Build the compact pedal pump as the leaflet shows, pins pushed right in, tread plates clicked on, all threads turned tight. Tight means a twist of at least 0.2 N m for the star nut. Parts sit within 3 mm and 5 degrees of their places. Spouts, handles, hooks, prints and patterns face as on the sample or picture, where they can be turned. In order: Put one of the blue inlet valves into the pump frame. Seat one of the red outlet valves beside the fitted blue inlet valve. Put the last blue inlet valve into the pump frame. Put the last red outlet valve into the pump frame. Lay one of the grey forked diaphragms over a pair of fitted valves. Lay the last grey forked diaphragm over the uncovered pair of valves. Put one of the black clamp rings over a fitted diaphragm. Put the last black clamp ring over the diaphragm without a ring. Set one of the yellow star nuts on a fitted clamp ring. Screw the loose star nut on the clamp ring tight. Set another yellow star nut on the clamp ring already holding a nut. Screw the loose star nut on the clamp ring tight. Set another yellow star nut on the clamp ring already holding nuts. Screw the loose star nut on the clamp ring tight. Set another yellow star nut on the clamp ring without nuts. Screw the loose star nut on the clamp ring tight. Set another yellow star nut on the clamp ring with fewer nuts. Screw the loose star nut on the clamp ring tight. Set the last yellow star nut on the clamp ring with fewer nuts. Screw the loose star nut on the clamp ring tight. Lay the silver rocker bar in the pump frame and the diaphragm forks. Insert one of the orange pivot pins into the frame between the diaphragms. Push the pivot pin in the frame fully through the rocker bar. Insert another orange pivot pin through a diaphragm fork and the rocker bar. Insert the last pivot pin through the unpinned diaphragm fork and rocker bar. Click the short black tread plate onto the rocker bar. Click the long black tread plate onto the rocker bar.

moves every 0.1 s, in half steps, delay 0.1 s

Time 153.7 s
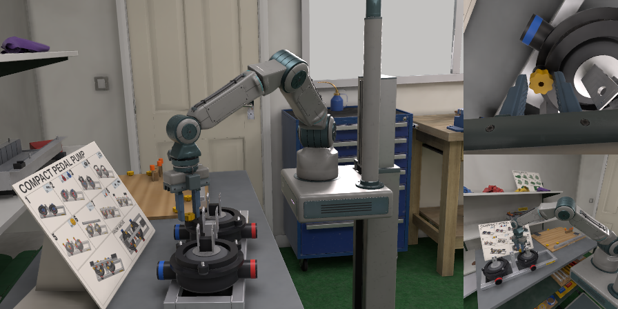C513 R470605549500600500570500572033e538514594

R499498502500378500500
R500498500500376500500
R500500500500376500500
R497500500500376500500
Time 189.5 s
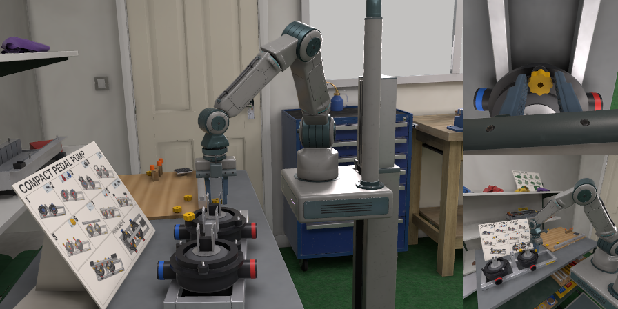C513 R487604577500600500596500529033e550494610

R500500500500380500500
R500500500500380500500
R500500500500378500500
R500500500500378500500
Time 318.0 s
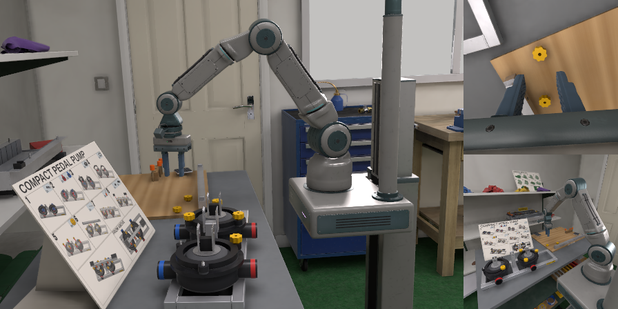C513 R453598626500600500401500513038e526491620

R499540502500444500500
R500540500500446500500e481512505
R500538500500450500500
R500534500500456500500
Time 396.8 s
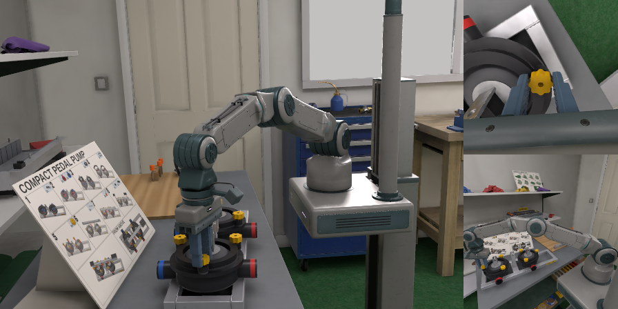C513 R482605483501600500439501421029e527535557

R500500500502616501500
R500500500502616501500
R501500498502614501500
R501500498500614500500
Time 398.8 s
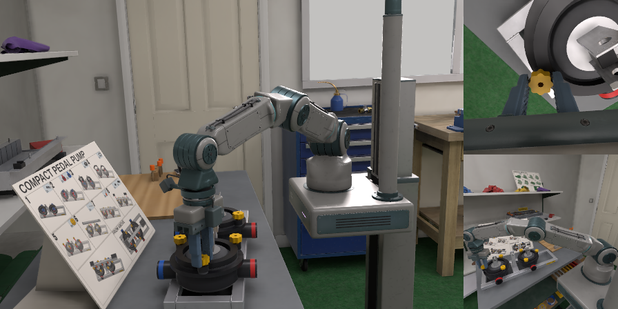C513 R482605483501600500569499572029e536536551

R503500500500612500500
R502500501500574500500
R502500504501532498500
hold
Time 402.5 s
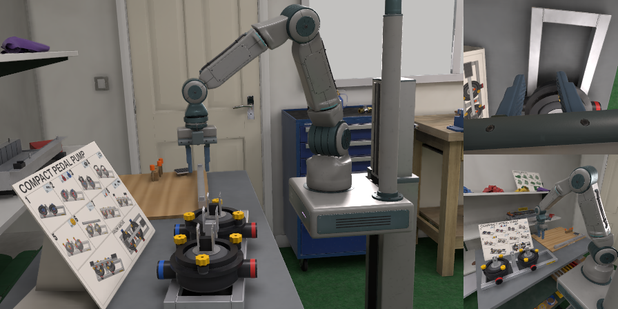C513 R475586601501600500599499512038e549483607

R494522614
R491524614502502501500
R491526614
R492526612500502500500
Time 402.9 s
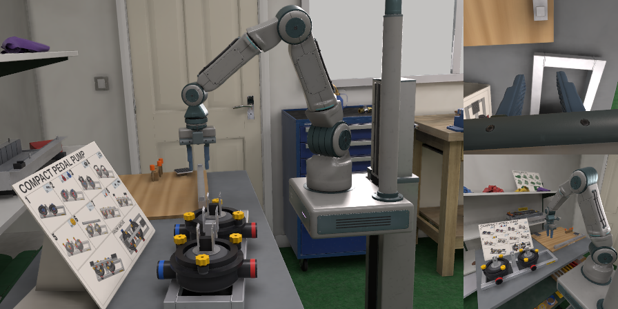C513 R473591624500600500599500511038e544483611

R494526614500502500500
R494526614
R492528612502502501500
R492528612
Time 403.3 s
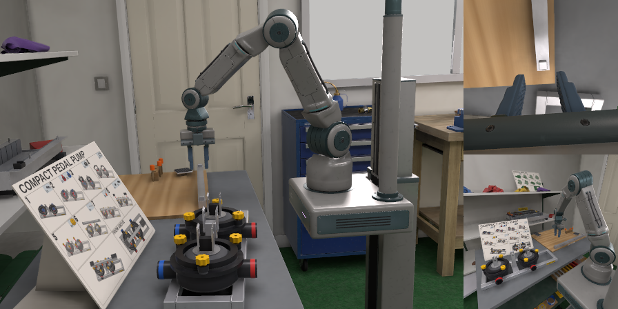C513 R472596647500600500600500510038e535486617

R492528612500502500500
R492530612
R492532612500502500500
R493532611
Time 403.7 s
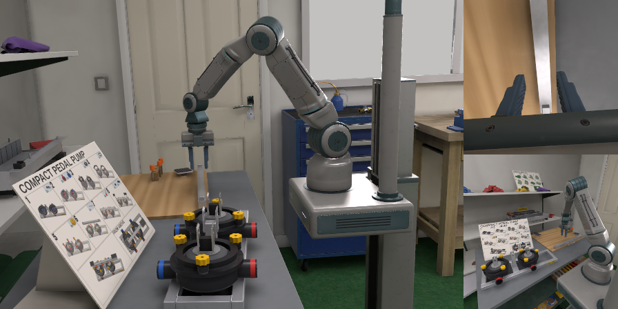C513 R470603670500600500600500508038e523492627

R495530602
R495528589502502501500
R496524565
R498518542
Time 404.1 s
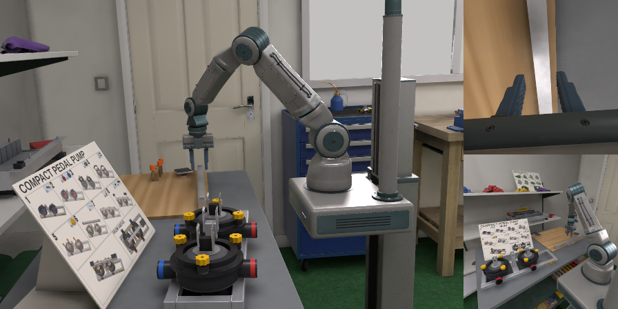C513 R469609690500600500600500507038e515499637

R498510519500500500500
hold
hold
hold
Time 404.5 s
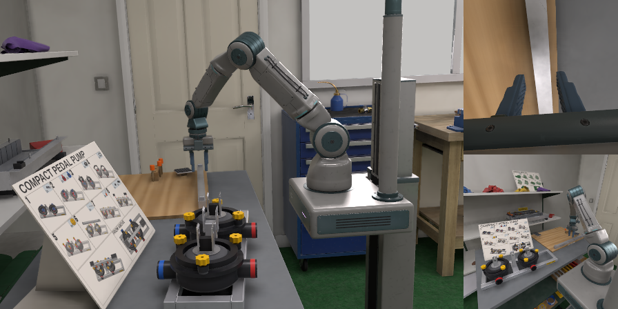C513 R469611694500600500600500507038e514500639

R502512501
R502528501
R503546500
R502556501
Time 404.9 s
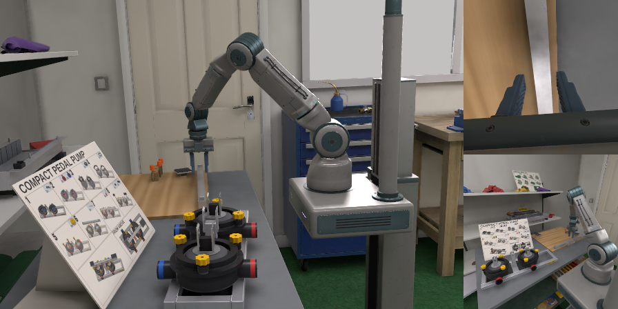C513 R469614694500600500600500507038e512502640

R503554500
R502544501
R500528500
R500518500e490510497
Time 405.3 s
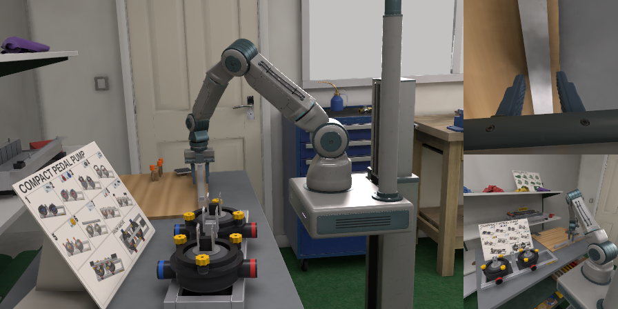C513 R470624694500600500600500507038e508506642

R500508500
hold
hold
R500498500500500500462
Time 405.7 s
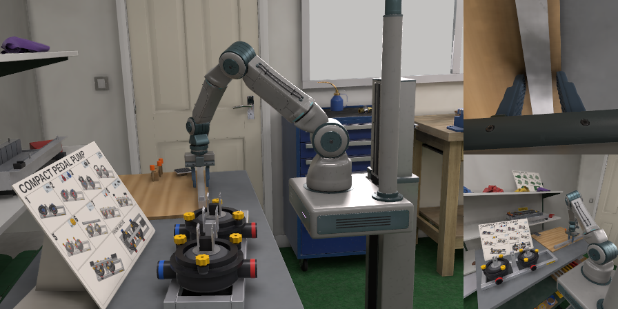C513 R470626694500600500600500507038e507507642

hold
R500500500
hold
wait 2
R500484500
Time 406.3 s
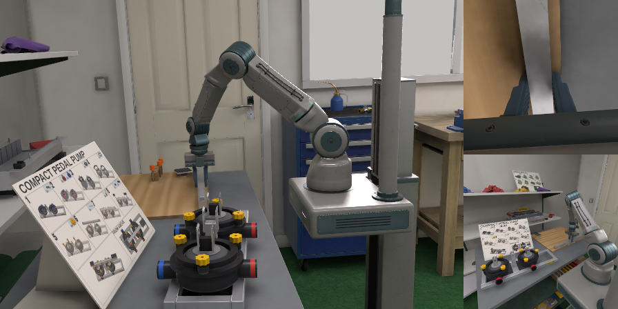C513 R470626694500600500600500507025e507507642

R500464497
R500438487
R501420473
R498416446502502501500
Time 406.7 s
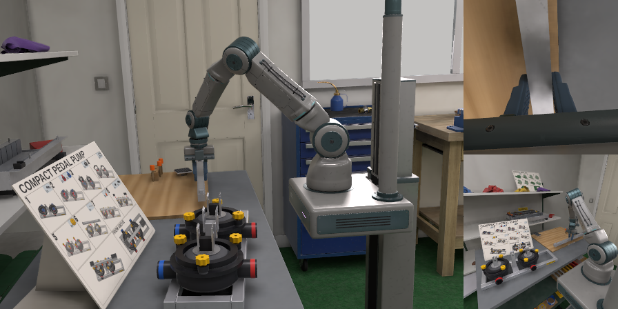C513 R469615692500600500600500507025e512501638

R497424422
R493436404
R489446399498502499500
R487454395
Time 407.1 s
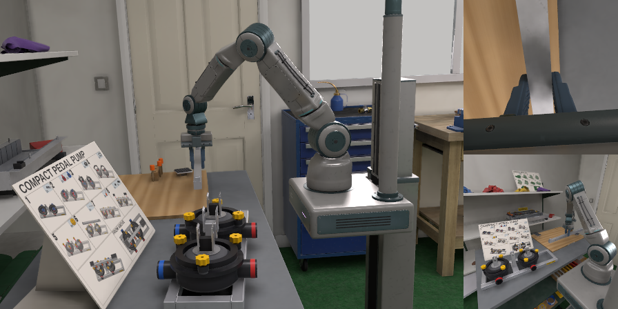C513 R468602674499600500600500505025e523493626

R486458393500502500500
R485464391
R487468389500502500500
R489470389
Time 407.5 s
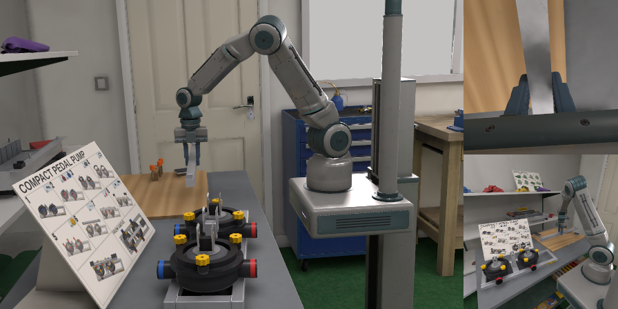C513 R465594651500600501600500503025e531488616

R492472388498502499500e531492456
R498474388498502499500
R502476386500502500500
R509478386500502500500
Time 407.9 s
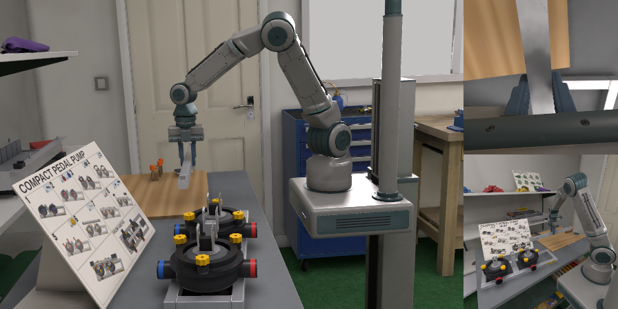C513 R464589628500600501600500501025e538487608

R513478387500502500500
R519482389500502500500
R525484388500502500500
R532486389
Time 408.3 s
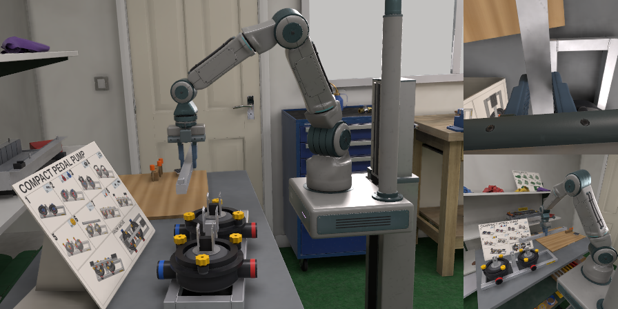C513 R468586605500600501600500499025e545485602

R534486390498502499500
R537488392
R538490391498502499500
R540492392500502500500
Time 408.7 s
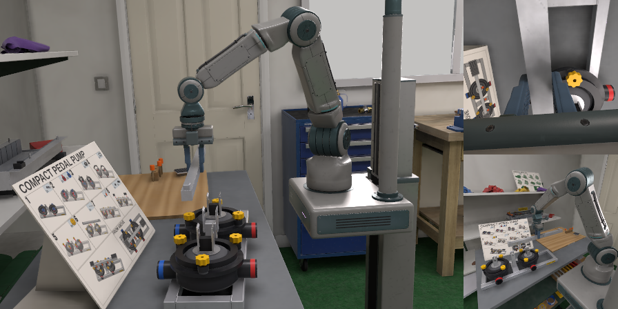C513 R475583583501600501600499498025e552485598

R538496391
R534498390499502502500e520512457
R531502390
R526508397
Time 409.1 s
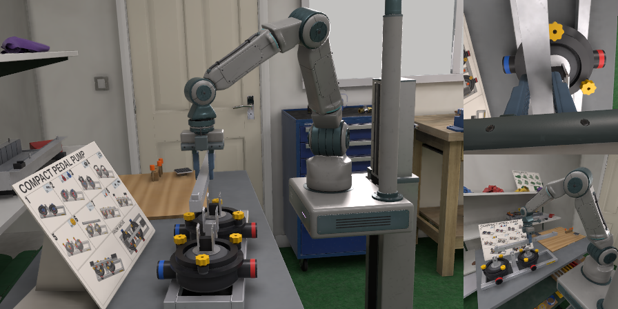C513 R482583560500600501600500496025e556487590

R520514412498500499500
R512518438
R505518464500500500500
R502512484
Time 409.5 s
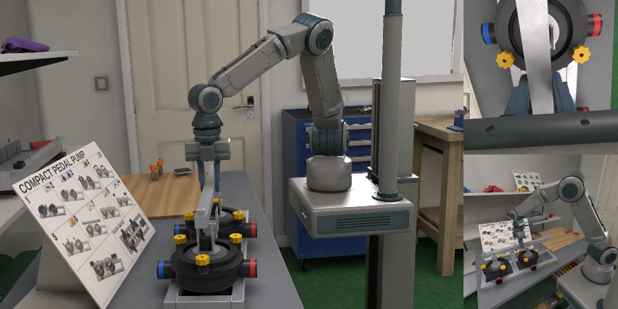C513 R485587546501600501600499495025e556491582

hold
hold
hold
hold
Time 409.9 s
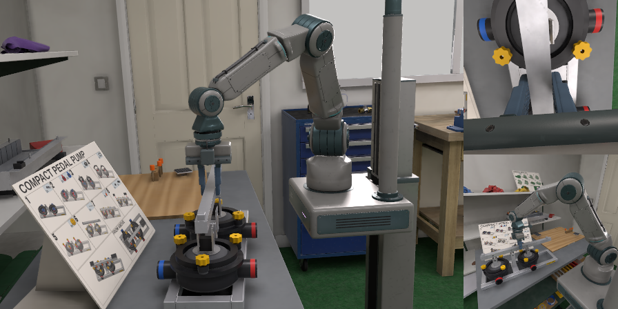C513 R485588545500600501600500495025e556491582

R504506505500502500500
R506512509
R505516506500502500500
R502514501
R500518500
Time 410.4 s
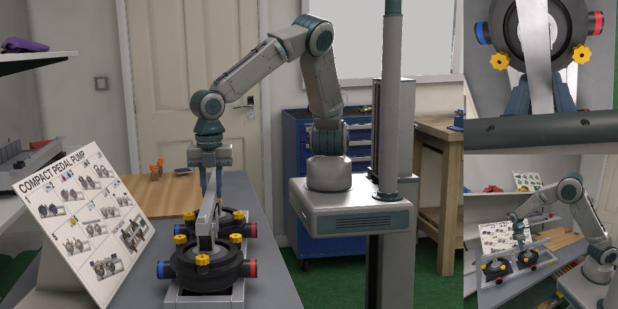C513 R486590546500600501600500494025e556492581

R500520503
R502524501
R502524501
R500520500
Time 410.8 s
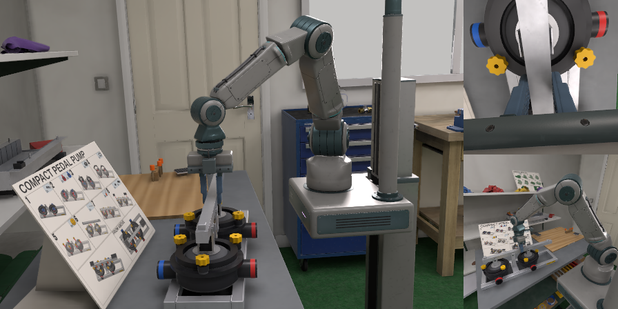C513 R486595547500600501600500494025e554493580

R500514500
hold
hold
R502504501500500500510
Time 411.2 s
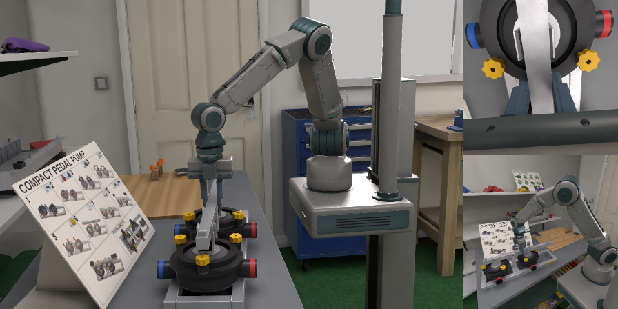C513 R486597546500600500600500494025e554494579

R502504501500500500509
hold
hold
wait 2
R500482500
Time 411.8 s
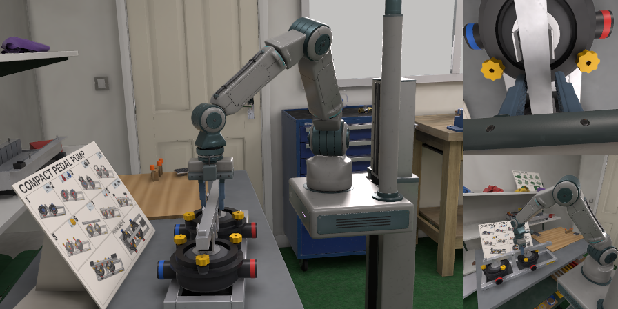C513 R486598546500600500600500494034e554494579

R499464502
R497454508
R494454518502498501500
R486464542503496502500
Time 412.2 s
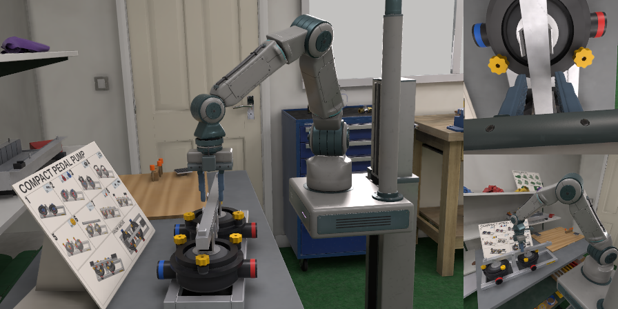C513 R485590548500600501600500495034e555491583

R481474568503494502500
R471484594505492504500
R466488607505490504500
R464494613506488505500
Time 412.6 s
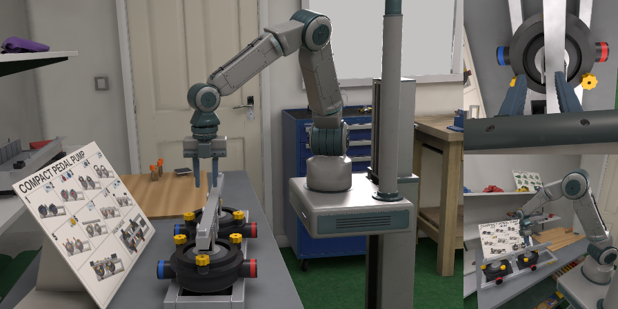C513 R480586565497600503600502500034e555487591

R464498616508488506500
R464500616509488504500
R465502615509488504500
R464502613509486504500
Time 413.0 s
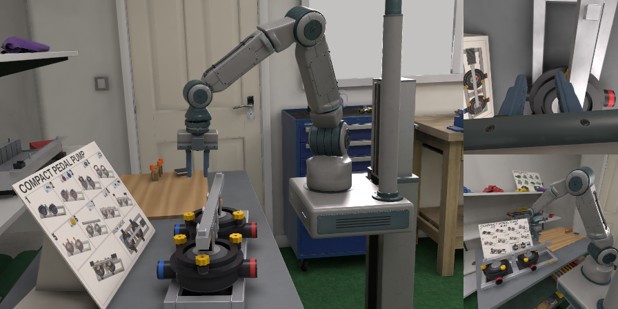C513 R473586589494599508599506509034e552484598

R465504615509486504500e484498521
R464504616509486504500e481500518
R465506615509486504497
R463506615511486506500
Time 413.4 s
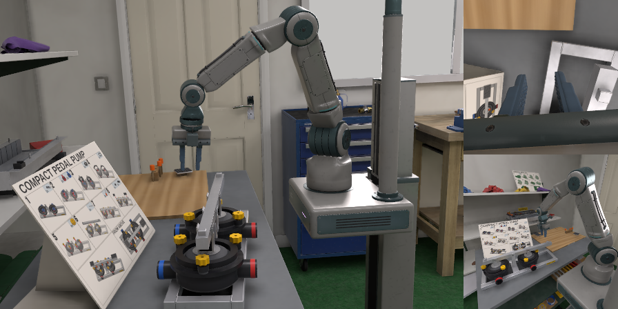C513 R466587612489599513598508520031e548484603

R464508613511486506500
R464508613511486506500
R465508615509486504500
R465508615510486503500
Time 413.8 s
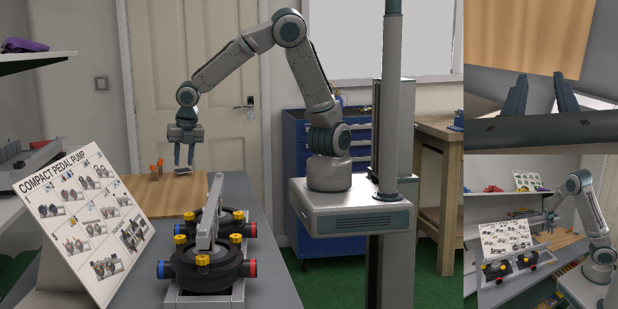C513 R459588636484597519595509530031e541485608

R465508615512486504500
R464510613512486504500
R465510615512486504500
R465510615510486503500
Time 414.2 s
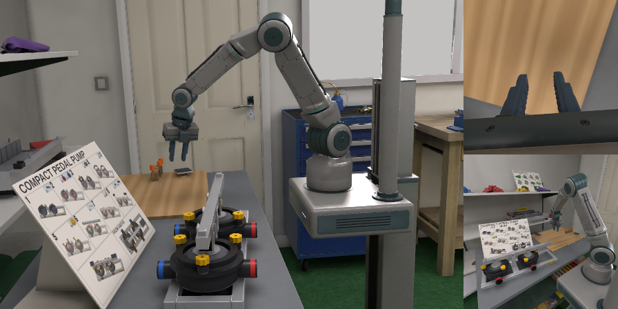C513 R451591659480595524591509541031e532488615

R464510613510486503500
R464510613512486504500
R465512615512486504500
R467512613510488503500
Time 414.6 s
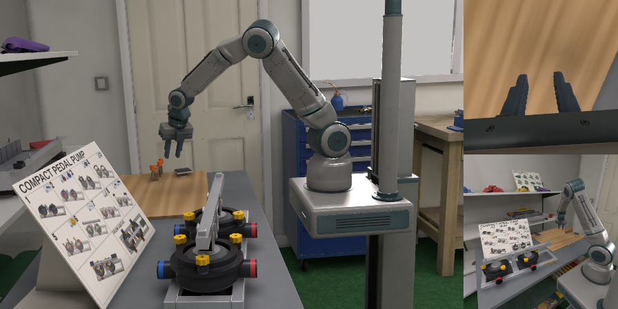C513 R444593683475592530586507550031e522493625

R467512613510488503500
R465512612510488503500
R467512613510488503500
R467514613510490503500
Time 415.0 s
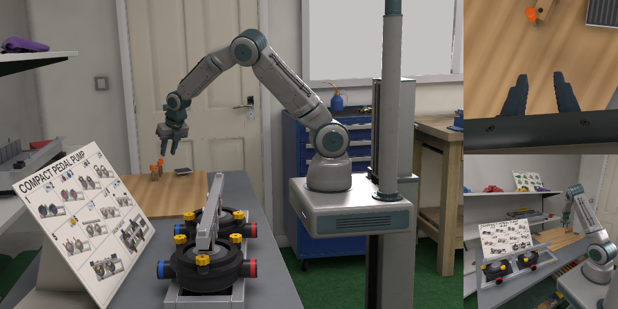C513 R437595706472590534582504558031e514500638

R466516610510490503500
R468514601509492502500
R472514592507492500500
R481512568507494500500
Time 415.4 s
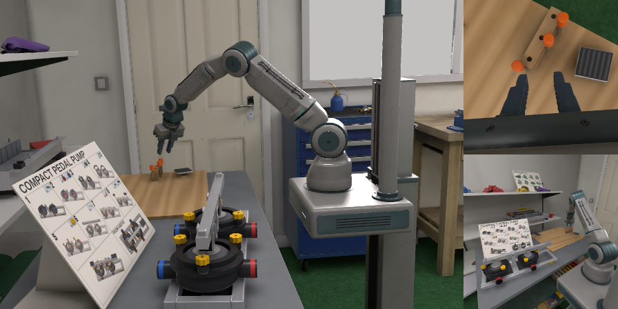C513 R431599727469588537578501563031e508509652

R486512545
R493506520
hold
hold
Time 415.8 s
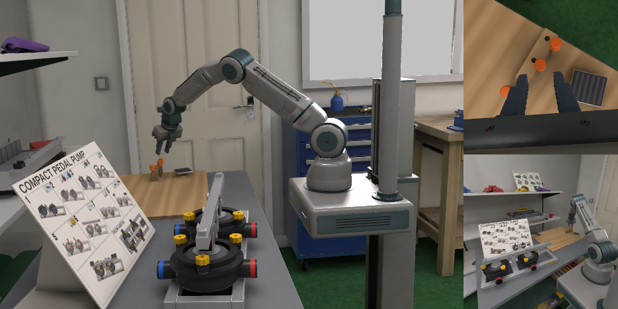C513 R429600733468587538577500564031e506513656

R501498498
hold
hold
R496510505
R492524511
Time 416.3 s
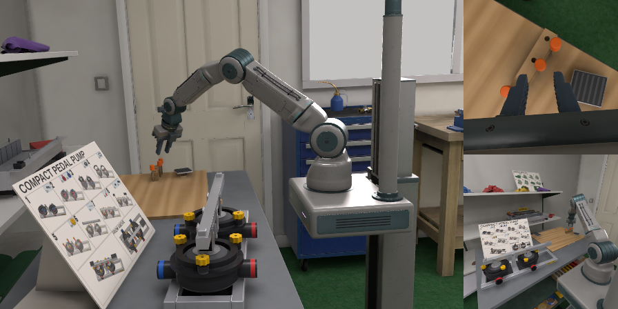C513 R429600733468587538577500564031e506513657

R487542517500498500500
R483550519
R485544519
R488534516
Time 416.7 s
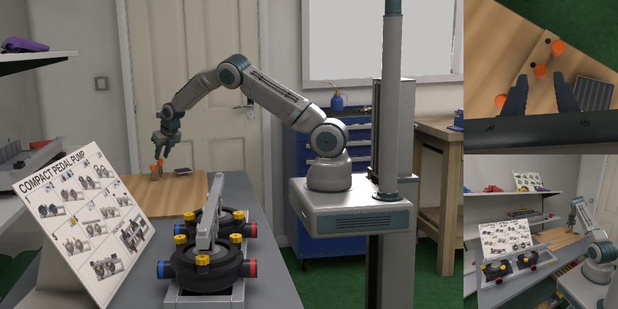C513 R426609737468587538576500565031e503520661

R492522511
R495516506
R498506503
hold
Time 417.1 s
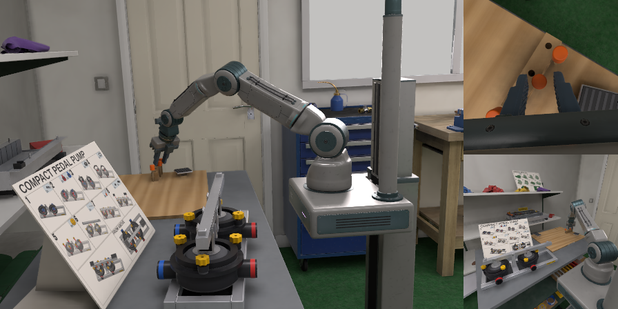C513 R424613739468587538576500565031e501523663

hold
R500500500500500500469
hold
hold
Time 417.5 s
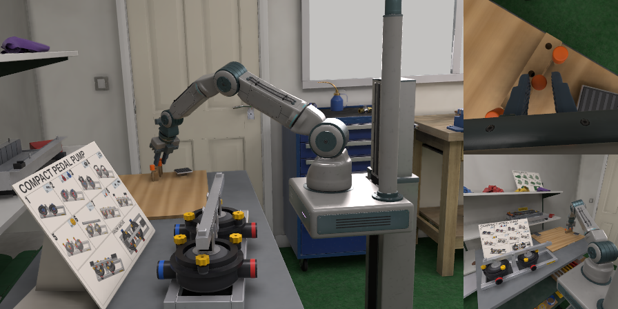C513 R424613739468587538576500565017e501523663

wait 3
R504486498
R507472498
R508458496
R508454496
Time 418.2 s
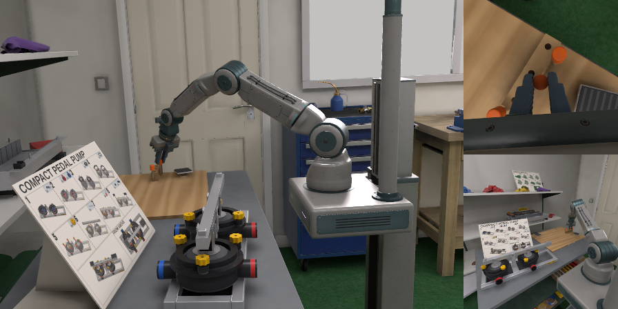C513 R425610739468587538576500565017e503520662

R509450492501496498500
R509444484505488496500
R509440459506478495500
R506440429508470493500
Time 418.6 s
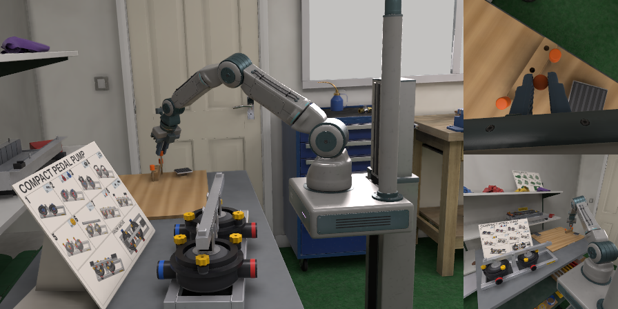C513 R427599736467586538573497569017e507512658

R504446405509466492500
R504456395512464491500
R504466390513462493500
R505472388513460493500
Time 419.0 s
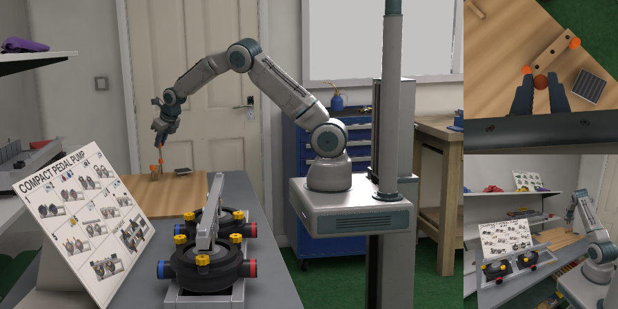C513 R428589717462585536553488584017e516500647

R506476386514460491500
R509482386514460491500
R512484386516460492500
R516486387516458492500
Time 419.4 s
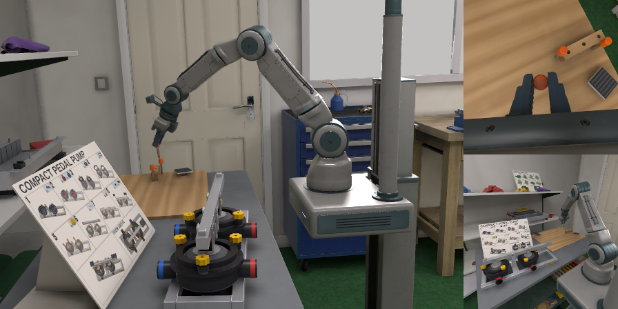C513 R429584693457584533526477594017e524492637

R518488388518458493500
R519488386518458493500
R522490386520458493500
R525492388520456493500
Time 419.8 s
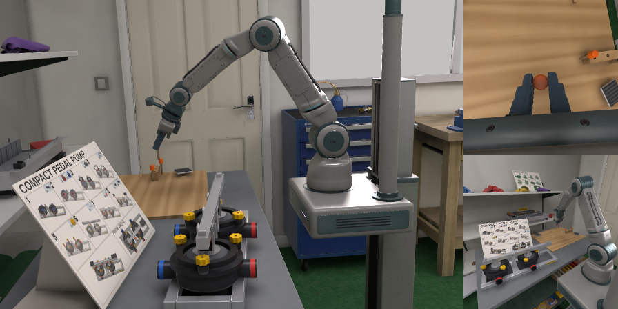C513 R433582670452582530496464593017e534486627

R528494388522456494500
R529494389522456494500
R532494389524456495500
R535496391525456497500
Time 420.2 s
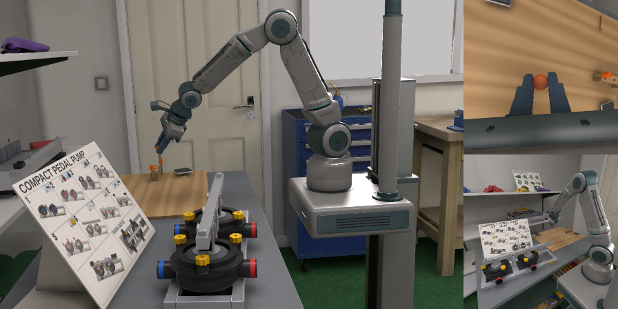C513 R439580647446580526467451580017e543482619

R540496392526456495500e548490454
R541496390526456495500e548492456
R543498392528456496500e548494464
R546500394530456497500e546494472
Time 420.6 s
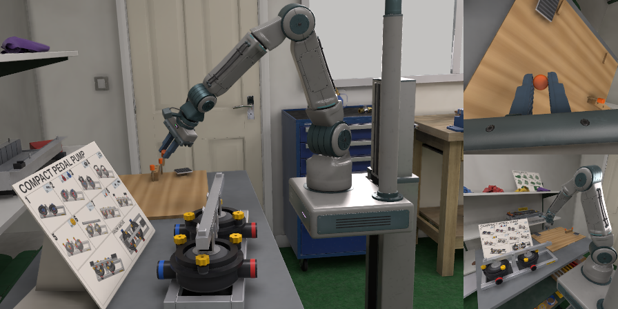C513 R447580625441577523443439555017e553481610

R549500394531456499500
R551500393531456499500
R554500396531456499500
R556502400533456500500
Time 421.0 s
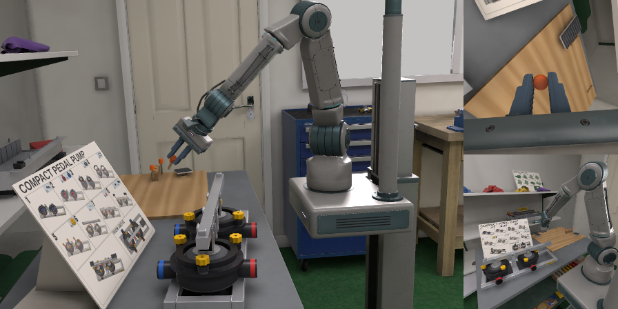C513 R457580603435573520430432520017e562479607

R558504401534456498500
R561504401536458500500
R564504403537458501500
R566504404536458502500
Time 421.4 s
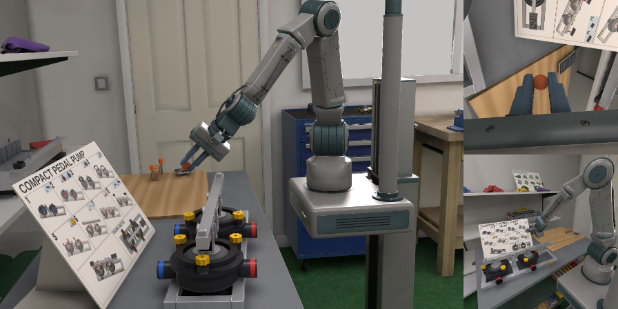C513 R469580583429569517429432481017e567479605

R568506408537460501500
R569508409539460502500
R571510411539460502500
R574512413540460503500e530514457
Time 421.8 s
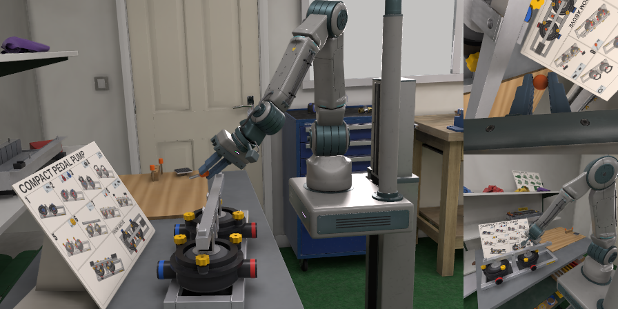C513 R483581564424564513441442444017e571481599

R574514416540462503500e534516453
R576516417542462504500
R575518421542464504500
R574522423542464504500
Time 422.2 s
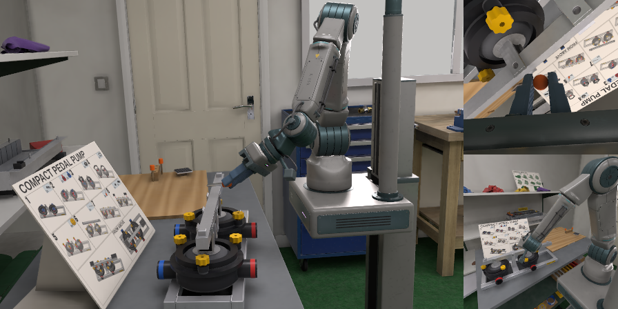C513 R498584547419558510462462416017e578485589

R565526429541466506500
R553532434539470505500
R526538449534474505500
R501538466528480503500
